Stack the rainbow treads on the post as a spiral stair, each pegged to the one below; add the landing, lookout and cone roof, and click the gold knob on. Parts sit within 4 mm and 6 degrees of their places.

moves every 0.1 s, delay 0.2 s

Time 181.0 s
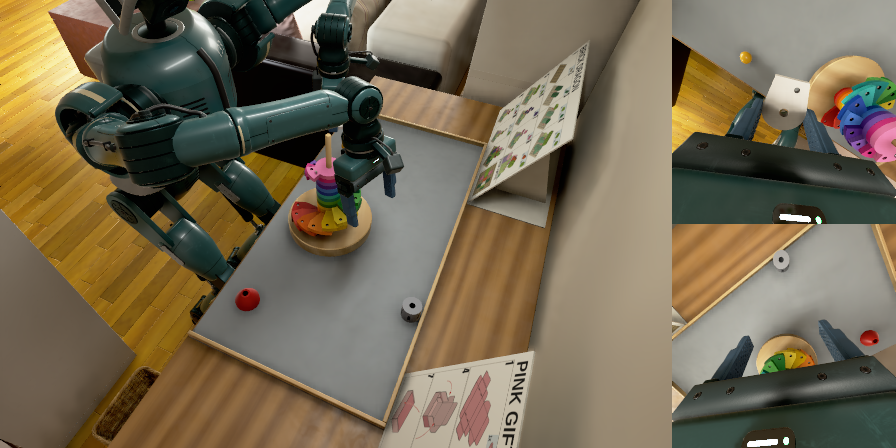C551 R517656380514598485429499430092e440598359 L497659457500600500487500401057e510600531

R521542470505492506500 L499471492500539500500
R520540473503495504500 L499471490500539500500e500492487
R517535477502497502500 L499472488500540500500e500491484
R511528485 L499472485500541500500
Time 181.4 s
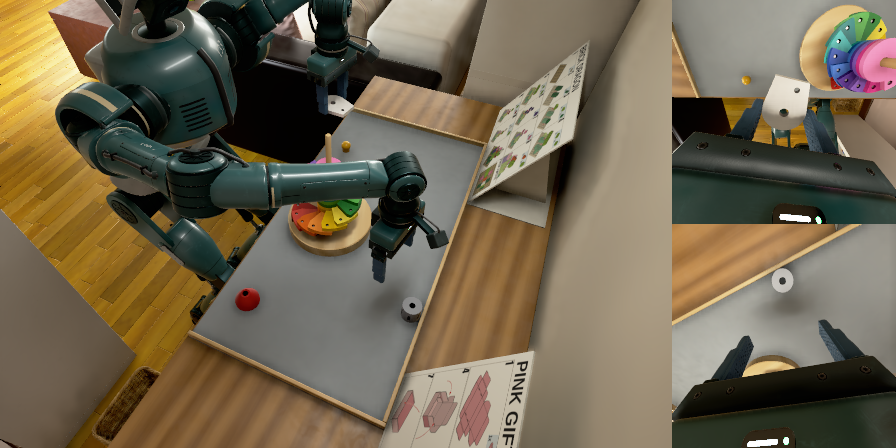C551 R527675364503600498440500420092e450615361 L497646454500600500431500427057e510599527

R507521493499499500500 L499473482500542500500
R504513498 L499476478500543500500e500494474
R502507500 L498480474500542500500e495487473
L497484469499542499500e494487469
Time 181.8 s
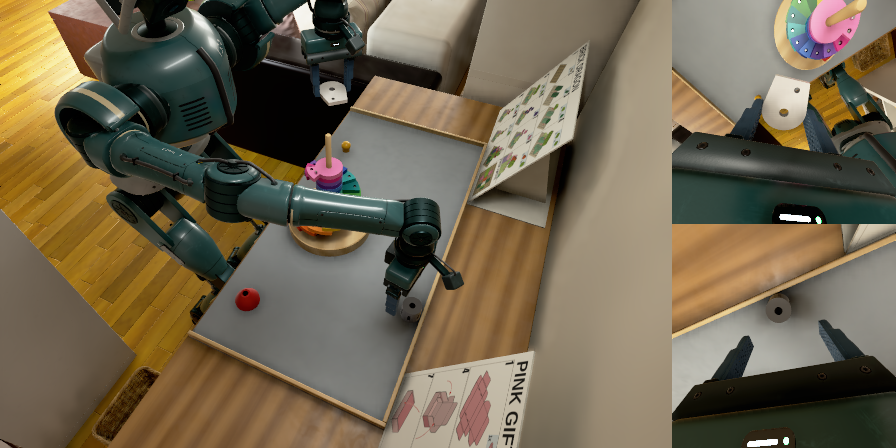C551 R532687357501600500443500418092e457627370 L497633447500600501402500481057e511596518

L498490463499540499500e492488466
L498497458500534500500e492494460
L497502456500526500500e494501458
L498507462499515500500e495504465
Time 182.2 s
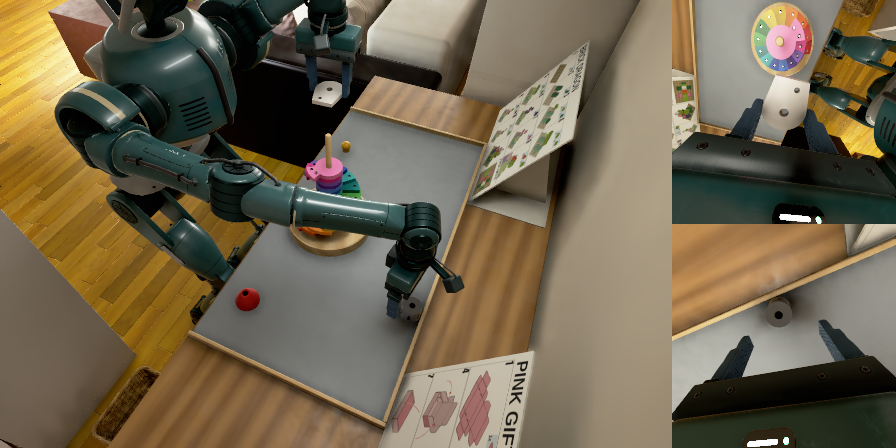C551 R532689356501600499443500418092e458628371 L496626434501600501410500543057e508590505

L499510472499507500500
L500512484
L499511494
L500508499
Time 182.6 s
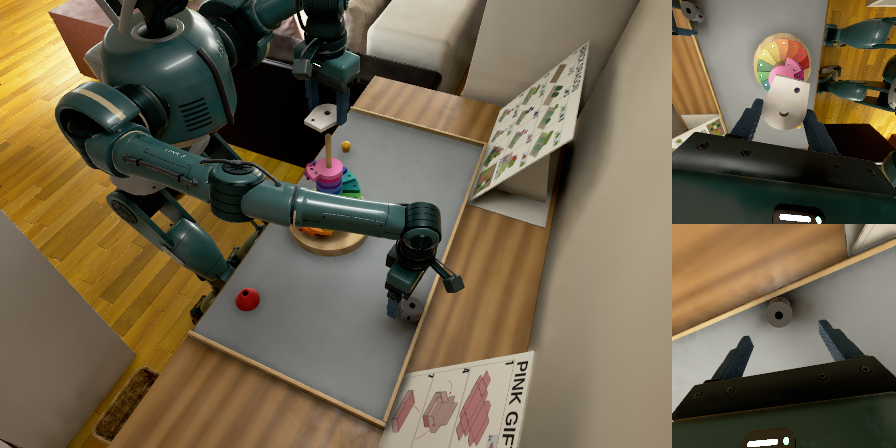C551 R532689356501600499443500418092e458628371 L494628418500600501424500565057e505591489

L500506500
hold
hold
hold
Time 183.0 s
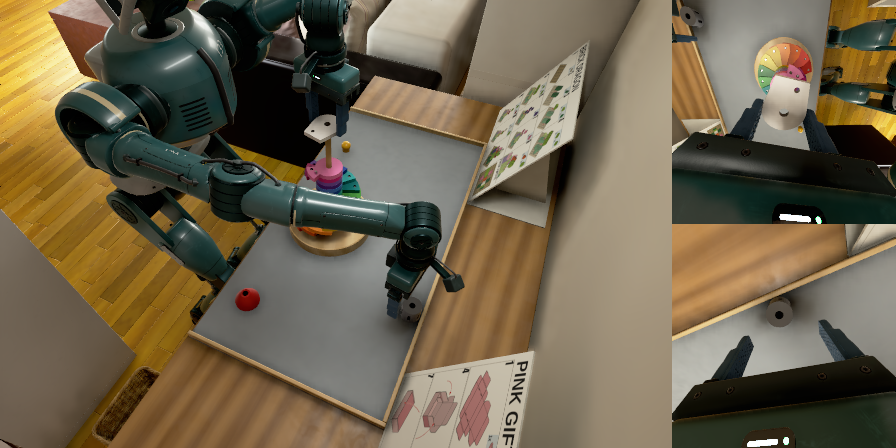C551 R532689357501600499443500418092e458628371 L494632416500600500424500565057e506593488

hold
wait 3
L501505500
L501511500
L501513500500499500500
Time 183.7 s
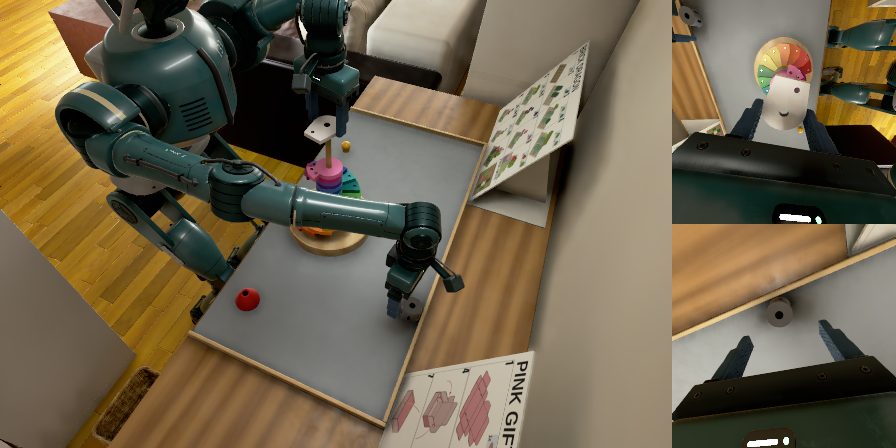C551 R532689357501600499443500418092e458628371 L494632416500600500424500565057e506593488

L500511499
L500511500
L500511500
L500506500
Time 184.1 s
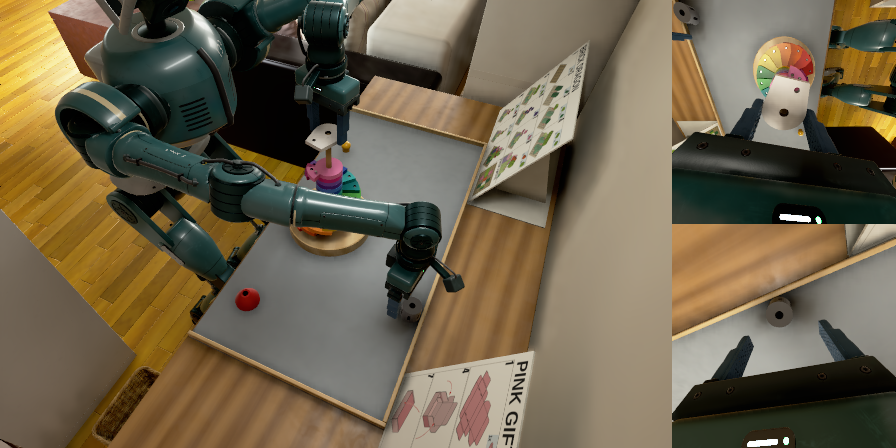C551 R532689357501600499443500418092e458628371 L494638416500600500424500565057e507595488

hold
hold
L500508500
L500517500
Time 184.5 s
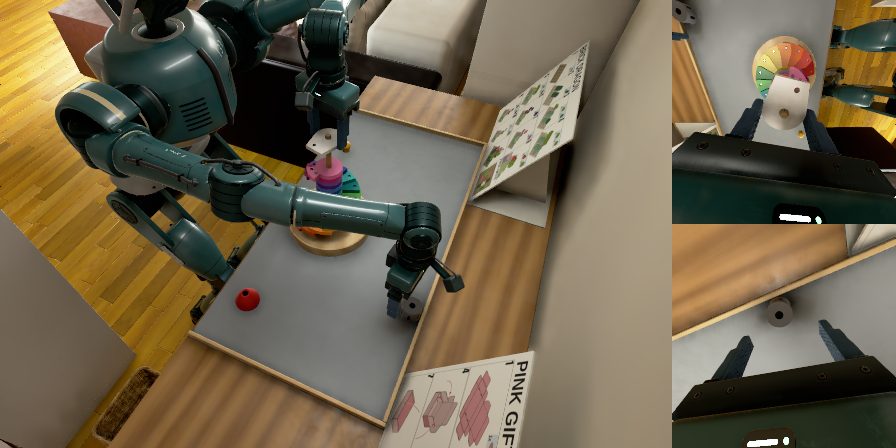C551 R532689357501600499443500418092e458628371 L494640416500600500424500565057e508597488

L500527500
L500533500
L500528500
L500519500
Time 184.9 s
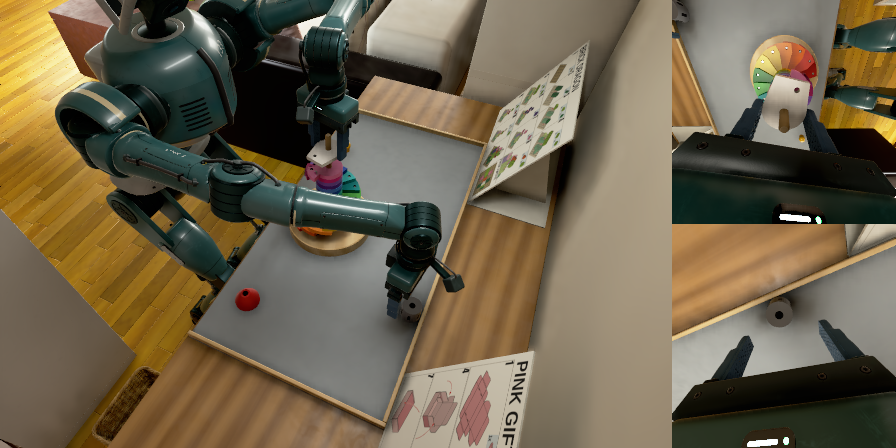C551 R532689357501600499443500418092e458628371 L494649416500600500424500565057e509600489

L500512500
L500508500
L500505500
hold
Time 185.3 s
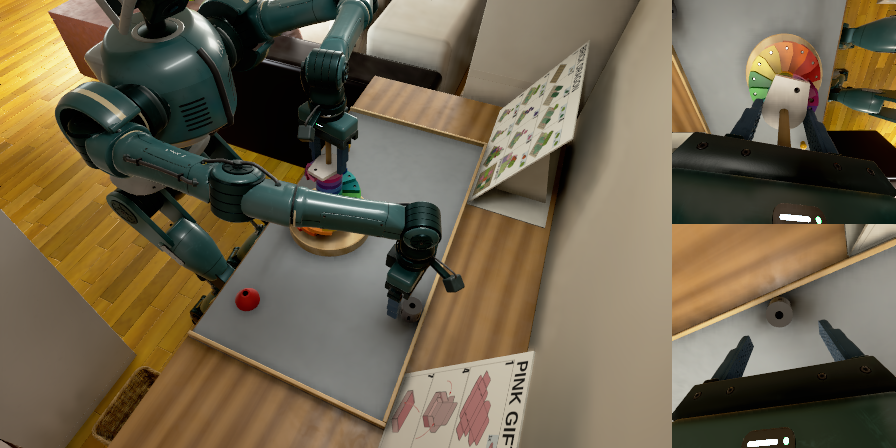C551 R532689357501600499443500418092e458628371 L494657416500600500424500565057e511604489

hold
R500500500500500500466 L500501500500500499517
hold
L500501500500500500500
R500500500
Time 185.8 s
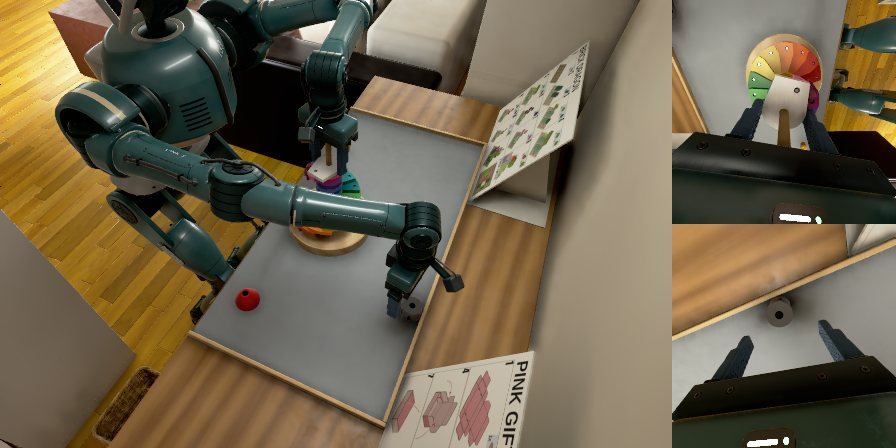C551 R532689357501600499443500418087e458628371 L494657416501600500424501564059e511604489

hold
hold
R499500499 L500499500
R497498495 L500494500
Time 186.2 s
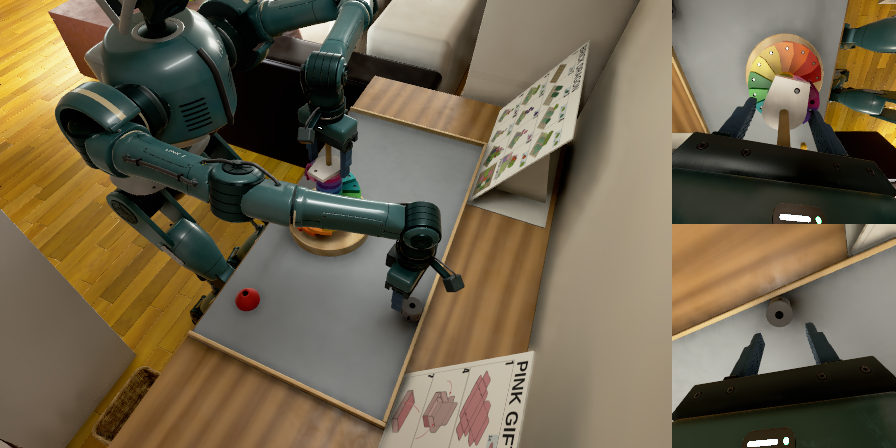C551 R532689357501600499443500418058e458628371 L494658416501600500424501564074e511605489

R494495489500502500500 L500487500
R488491480501505500500 L499476500
R484489472501508500500 L500467501
R482490469500507500500 L501470508e495484508
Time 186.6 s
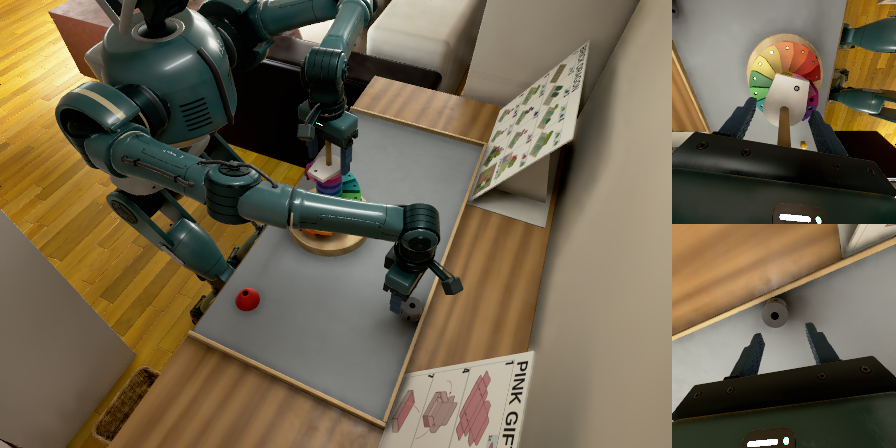C551 R531688354501600499442500418058e456627368 L494655416501600500424501564074e511603489

R484493472500505500500 L503480517
R489500481500503500500 L505496529
R494506490 L507511538
R498508496 L508524546
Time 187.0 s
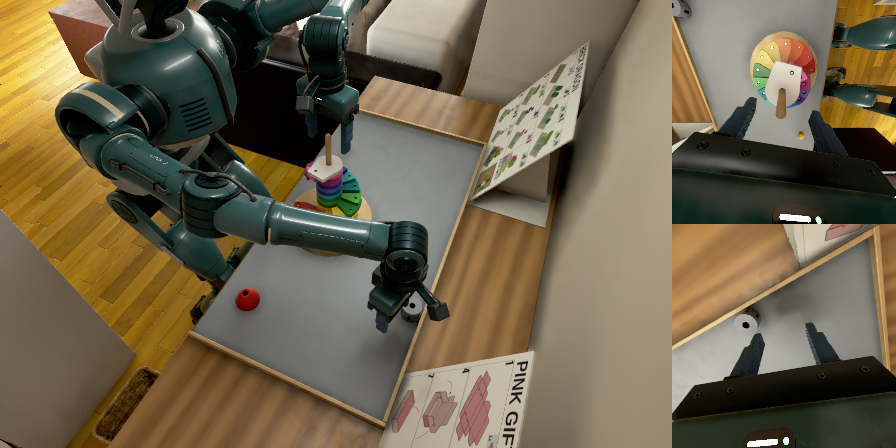C551 R523684342501600500434500425058e450624359 L495643419501600500424501564074e509598492

R500506499 L509532550
L508537551
L508539550e501521551
L508540548501501501500e497521550
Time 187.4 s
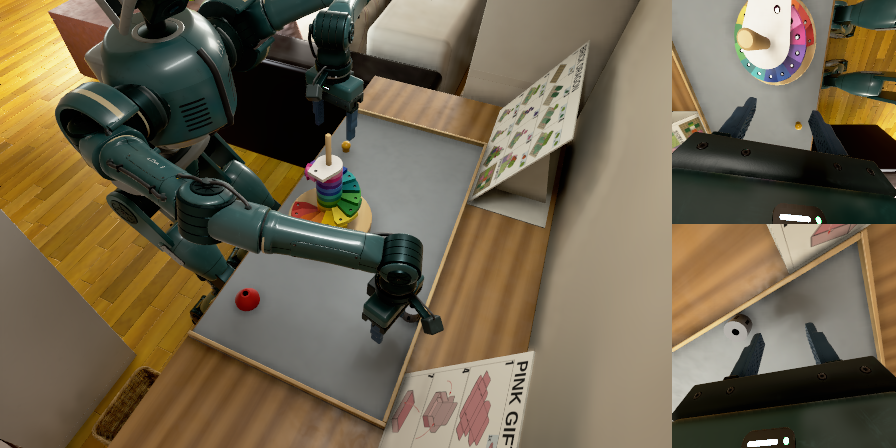C551 R522687339501600500434500425058e449625358 L499652438501600499424501564074e514603512

L508540548
L508541548
L508541547
L506538541
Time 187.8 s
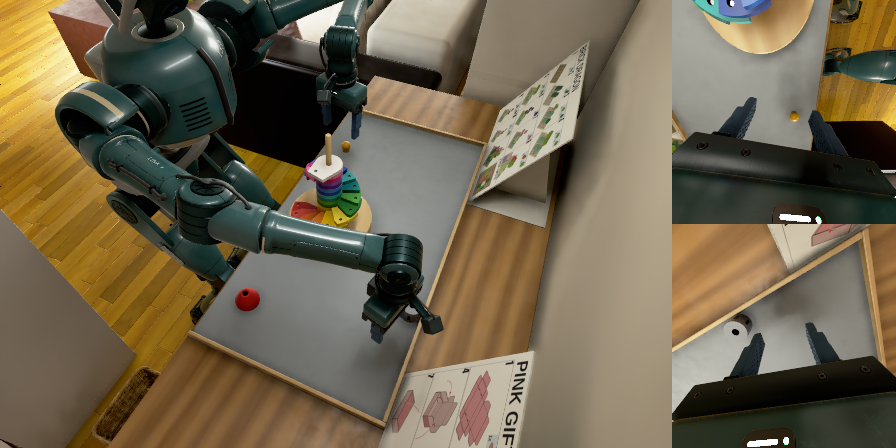C551 R522687339501600500434500425058e449625358 L503670460500600500424500565074e514614534

L505533534
L504525523
L502519514
L501512506
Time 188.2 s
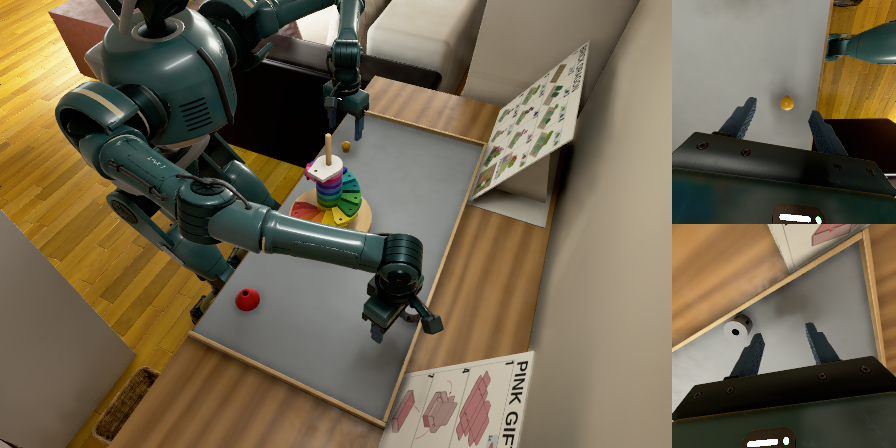C551 R522687339501600500434500425058e449625358 L506686478500600500424500565074e507624553

L501507502
L501503500
hold
hold
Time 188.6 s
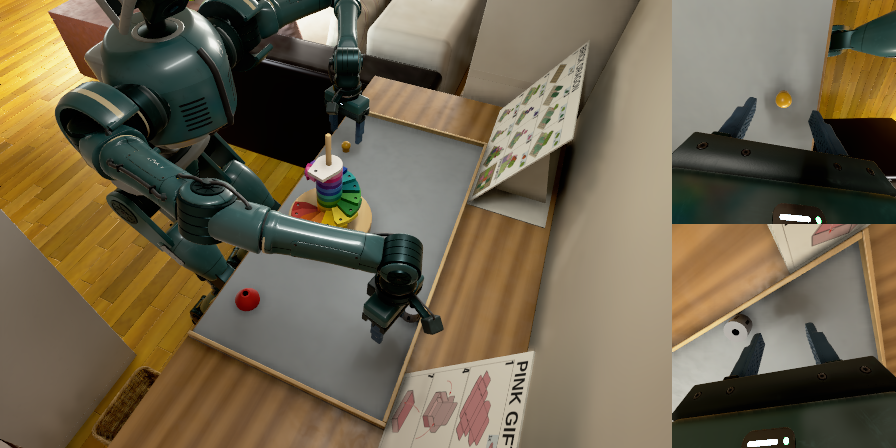C551 R522687339501600500434500425058e449625358 L506692482500600500424500565074e505627556

B500500501
B500500511
B500500527
B500500539
B500500539
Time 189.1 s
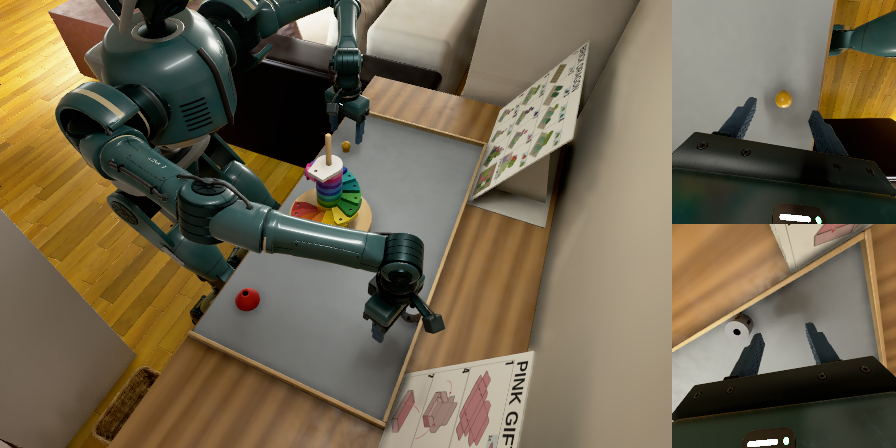C551 R523687340501600500435500424058e450625358 L506692483500600500423500564074e504627557

B500500527
hold
hold
hold
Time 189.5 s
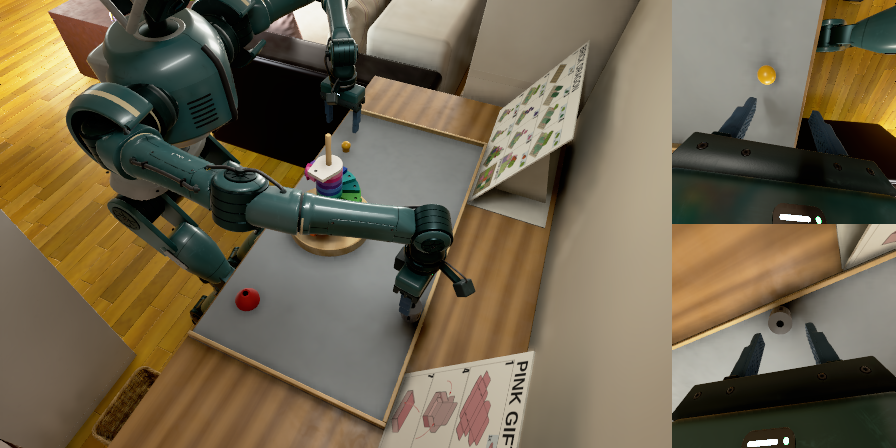C551 R536687354501600500443500418058e461625364 L504692493500600500417500556074e494627567

R500500500
hold
hold
hold
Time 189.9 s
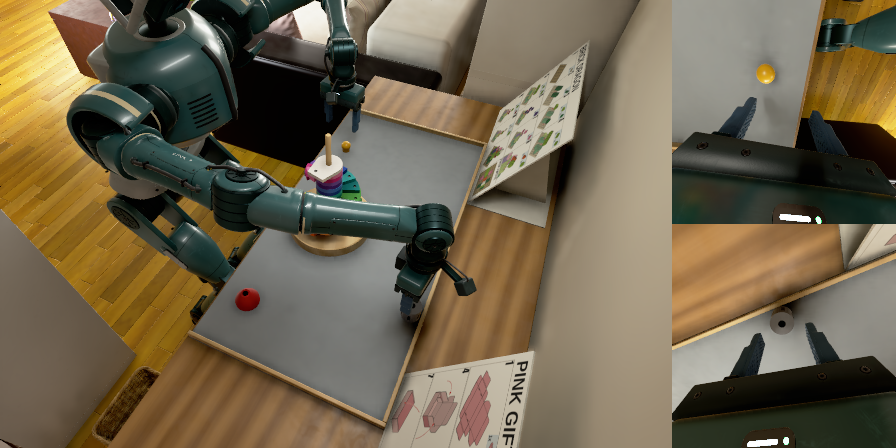C551 R536687354501600500443500418058e461625364 L504692493500600500417500556074e494627567

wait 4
R501507501
R501515501
R501524502
R501530501
R501527501
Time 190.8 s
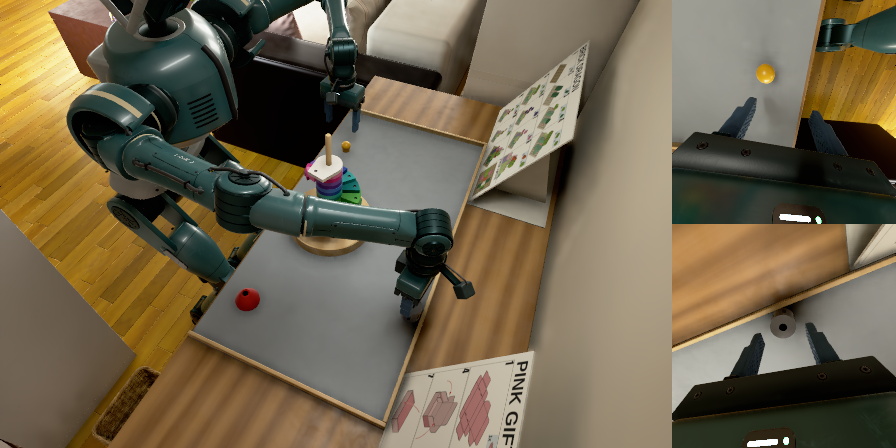C551 R536691354501600500443500418058e461627364 L504692493500600500417500556074e494627567

R500518500
R500508500
hold
hold
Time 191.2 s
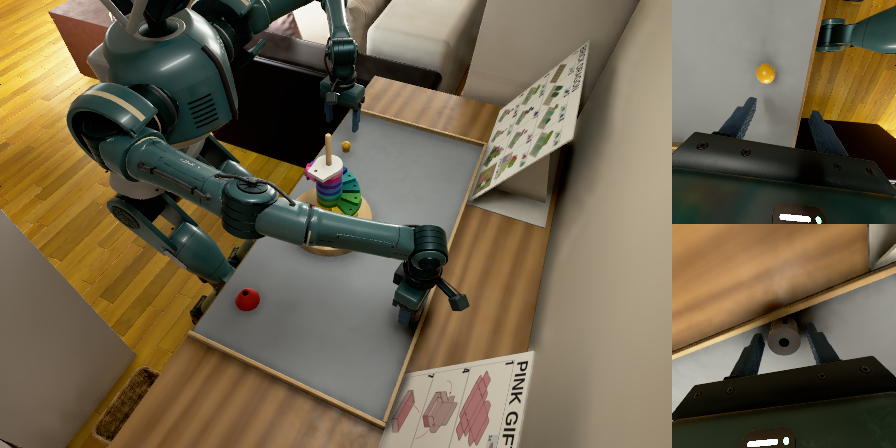C551 R536701354501600500443500418058e462633366 L504692493500600500417500556074e494627567

R500500500500500500460 L500500500500500500470
R500500500500500500460
R500500500500500500460
R500500500500500500460
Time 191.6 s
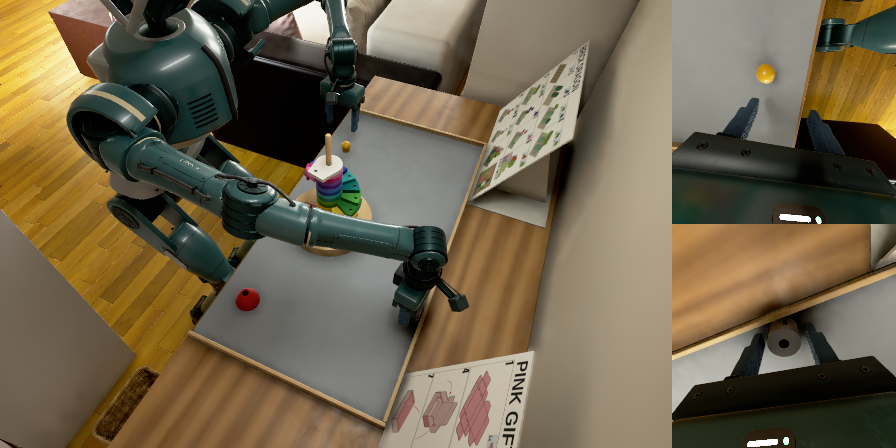C551 R536701354501600500443500418052e462633366 L504692493500600500417500556064e494627567

R500500500500500500461
hold
R500498500 L500500499
R500493500 L501497494
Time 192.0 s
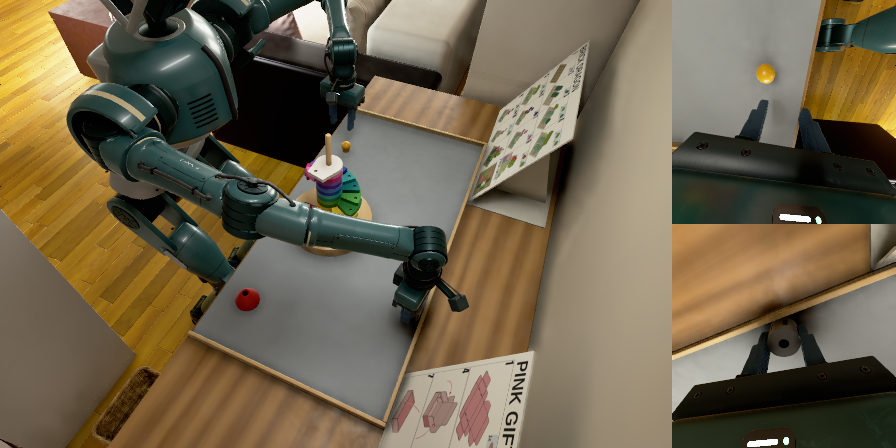C551 R536701354501600500443500418038e462633366 L504692493500600500417500556044e494627567

R500486501 L503494487
R496475506 L505492478500501500500
R491464513 L505493474
R484456523500498500500 L504499479500501500500
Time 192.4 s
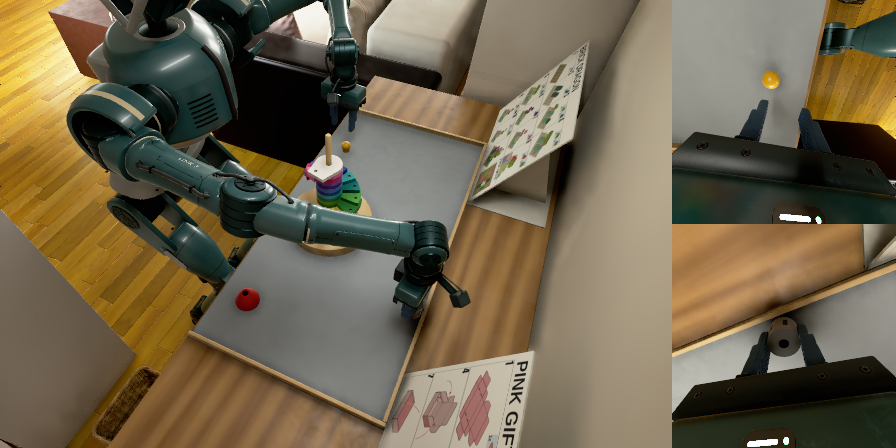C551 R536697355501600500443500418038e462632365 L505691489500600500417500556044e496626564

R478453532500497501500 L502506488
R475452537500496501500 L501508495
R473453539501495501500 L500506499
R472455540501494501500 L500503500
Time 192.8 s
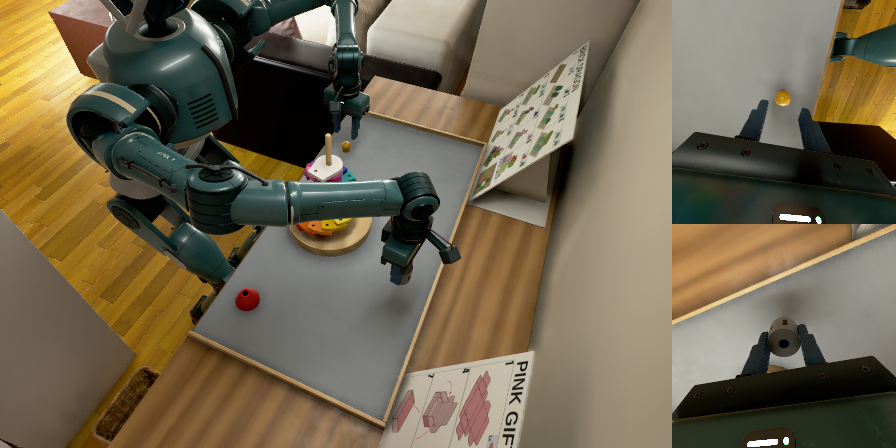C551 R529678366501600499445500416038e455618357 L506691481500600500418500557044e502626556

R472455540501494500500e486471498
R472456540500494501500e488471503
R472456541500494501500
R473456542501494501500
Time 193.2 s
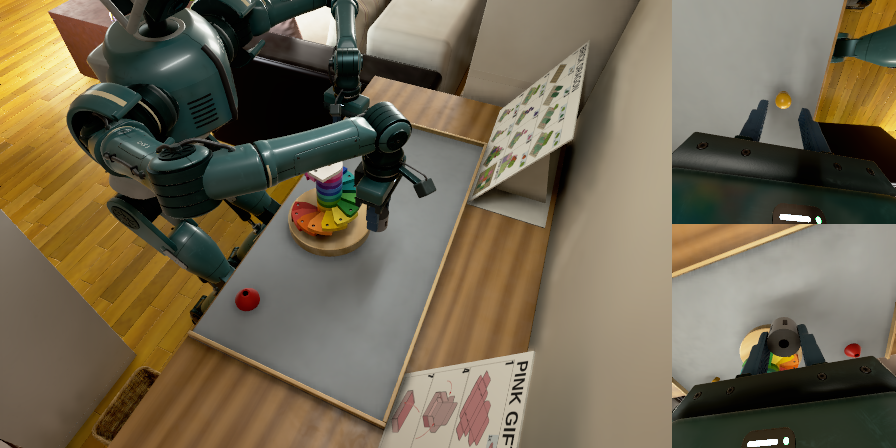C551 R517658384501600499453500412038e447605354 L506692481500600500418500557044e502626555

R472456541501494501500
R473457540501495501500
R474459538501496501500
R478467533
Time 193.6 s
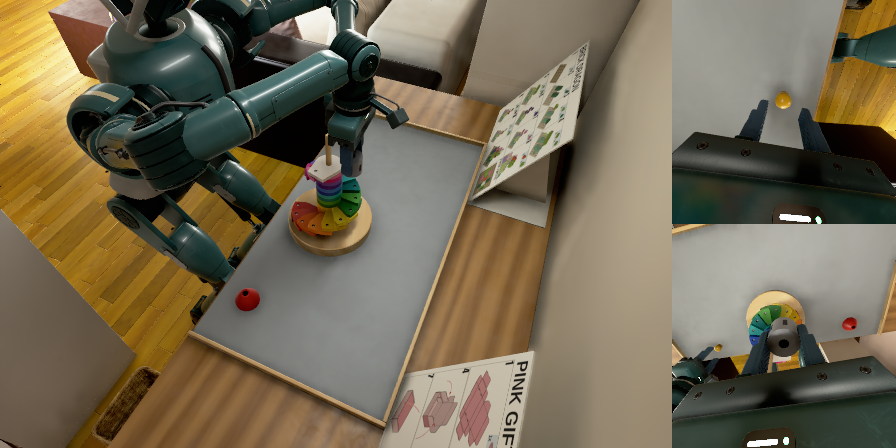C551 R505639401501600500461500408038e443594357 L506692481500600500418500557044e502626555

R482478526500499500500
R489493517
R494504509
R498508504
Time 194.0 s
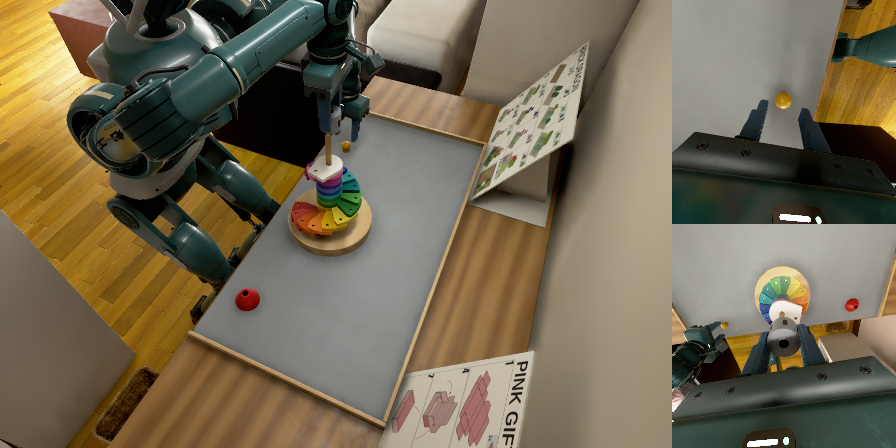C551 R496627415501600500464500407038e442586362 L506692481500600500418500557044e502626555

R500506501
R500504500
hold
hold
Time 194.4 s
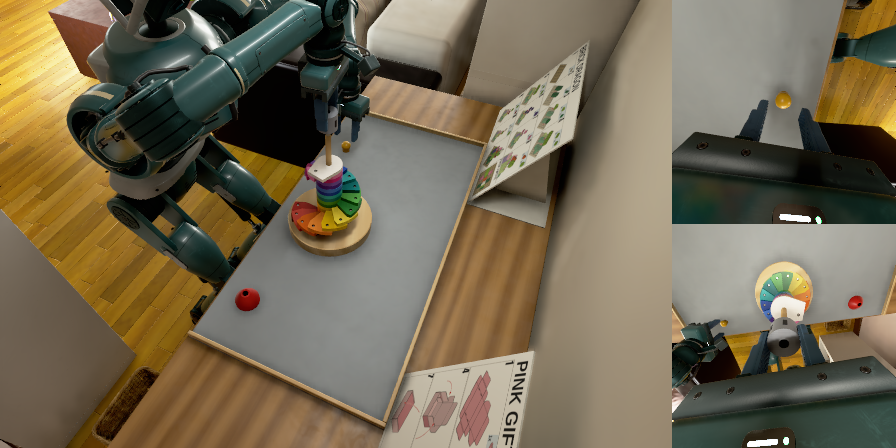C551 R495629416500600500464500407038e442586363 L506692481500600500418500557044e502626555

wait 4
R500504500
R501509500
R501511500e500501499
R500510500
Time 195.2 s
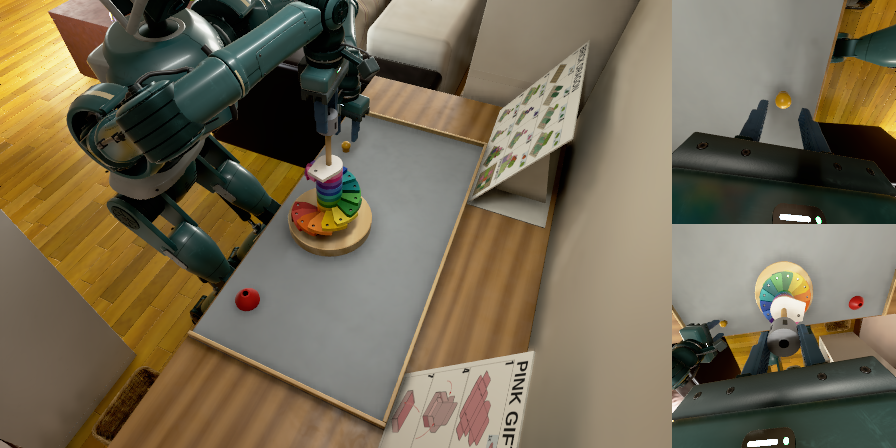C551 R495631416500600500464500407038e442587362 L506692481500600500418500557044e502626556

R500509500
R500512500
R500520500
R500528500
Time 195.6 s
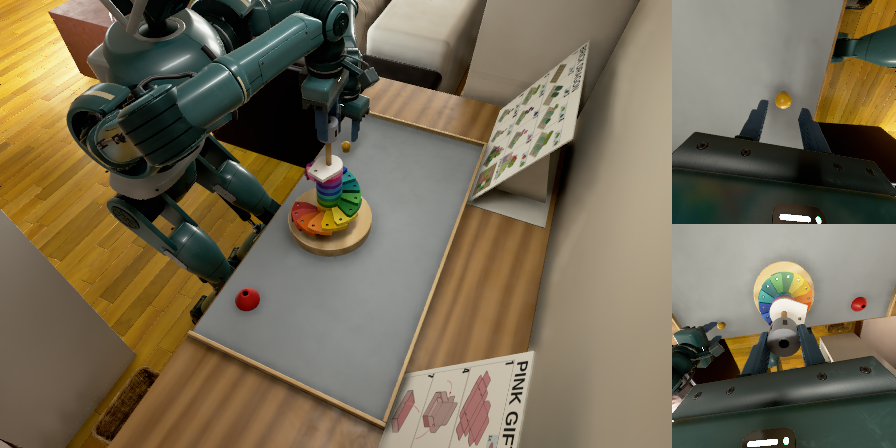C551 R495636416500600500464500407038e443588362 L506692481500600500418500557044e502626556

R500531500
R500530500
R500523500
R500514500
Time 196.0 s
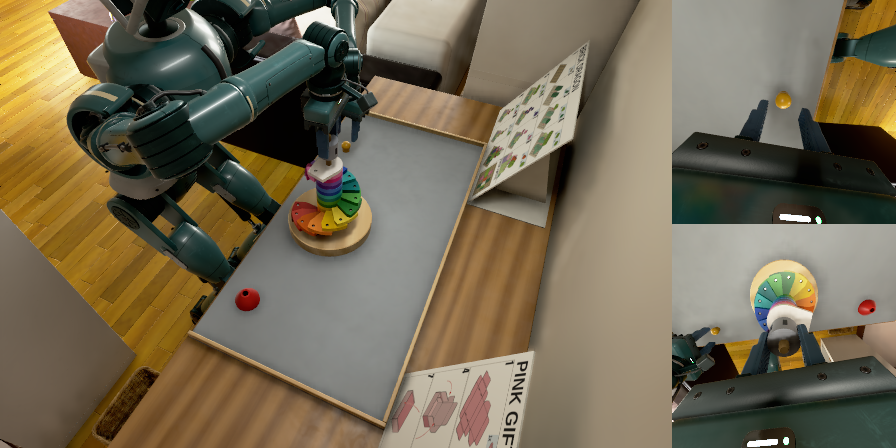C551 R495648416500600500464500407038e444592360 L506692481500600500418500557044e502626556

R500506500
hold
hold
R500501500500500501532
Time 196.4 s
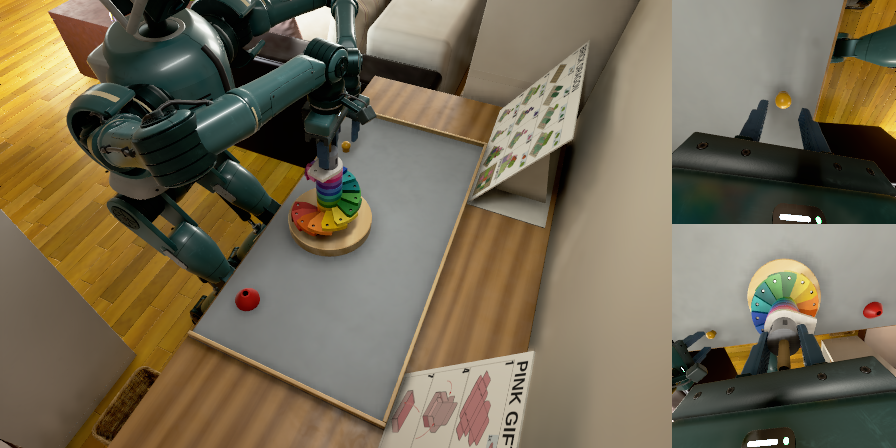C551 R495653416500600500464500407038e445595359 L506692481500600500418500557044e502626556

hold
R500501500500500500500
hold
hold
hold
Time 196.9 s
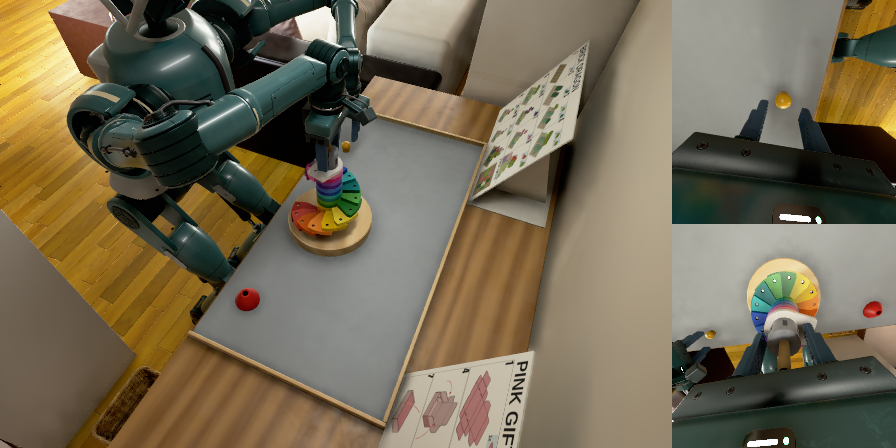C551 R495653416500600500464500407057e446595359 L506692481500600500418500557044e502626555

R500496500
R500489500
R499479500
R498468500
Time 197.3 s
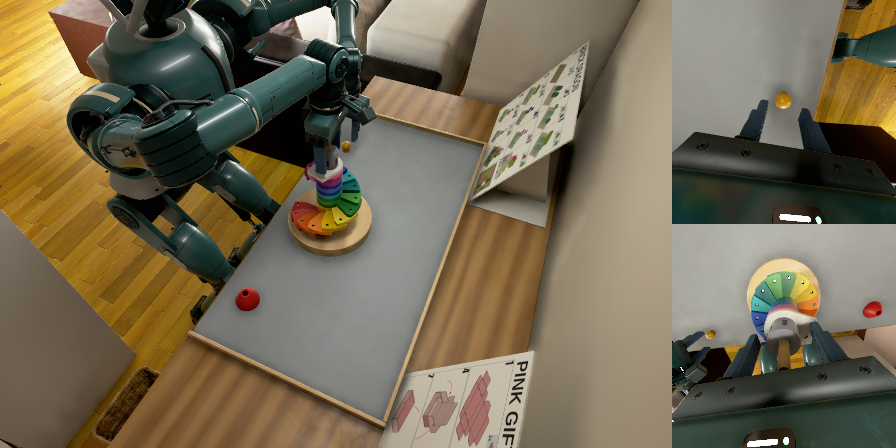C551 R495653416500600500464500407070e445595359 L506692481500600500418500557044e502626555

R493466499
R484474497e486487497
R473491494e481492489
R463510491
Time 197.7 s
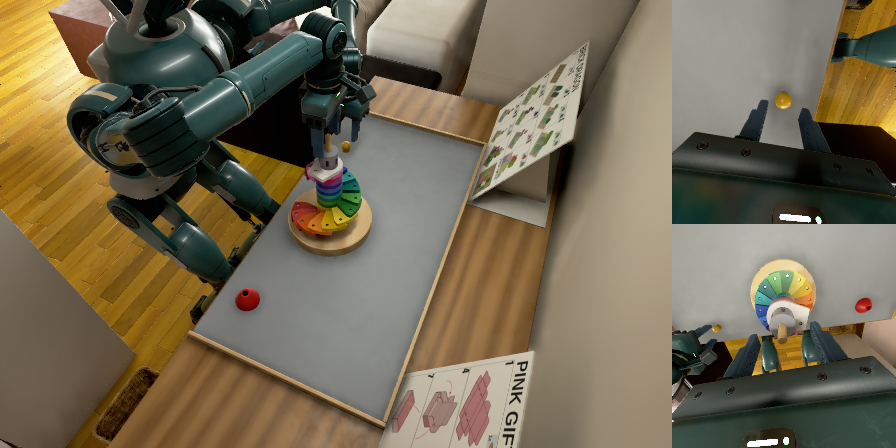C551 R494640416500600500464500407070e443590360 L506692481500600500418500557044e502626555

R460526484
R461536473
R464540464
R469541458
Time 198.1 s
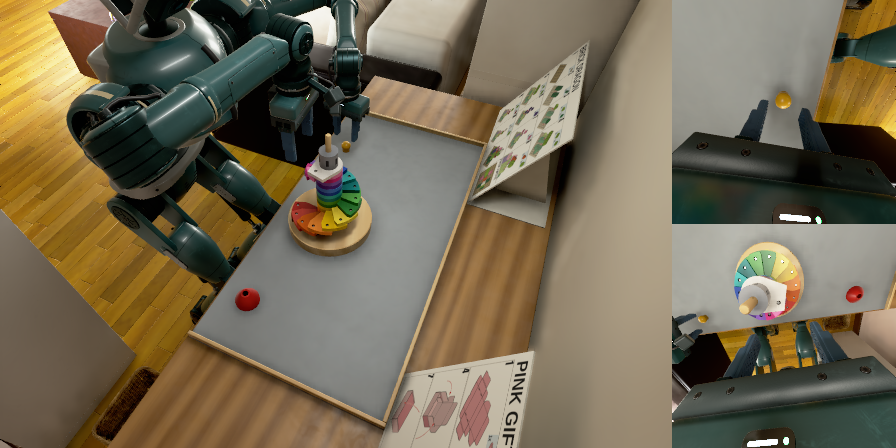C551 R479643412500600500464500407070e433591351 L506692481500600500418500557044e502626556

R473542455e456532470
R476541453
R478541453499500500500
R478542452
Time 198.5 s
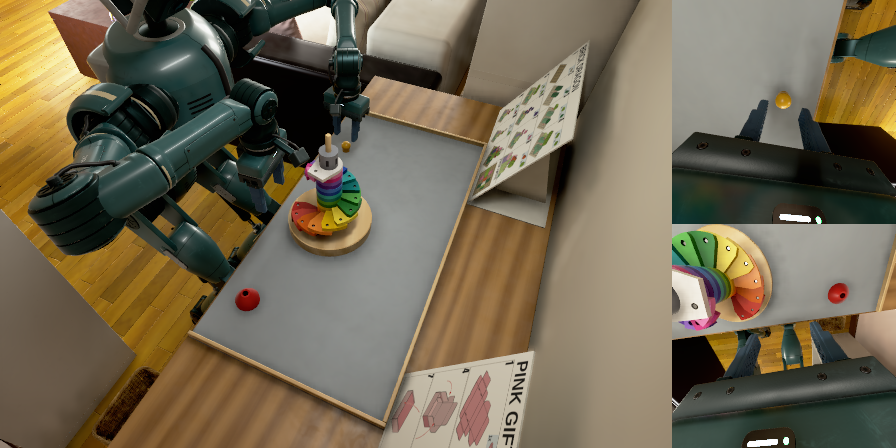C551 R465661394500600501463500407070e415604337 L506692481500600500418500557044e502626556

R480540454499501501500
R482537458
R486532467499500500500
R491525479
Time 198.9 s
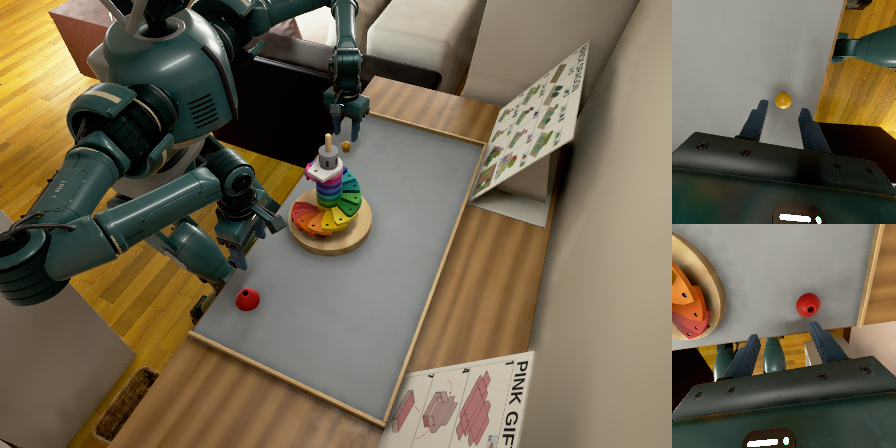C551 R455679374500600500463500407070e393621330 L506692481500600500418500557044e502626556

R496518489
R499511495
R500505499
hold
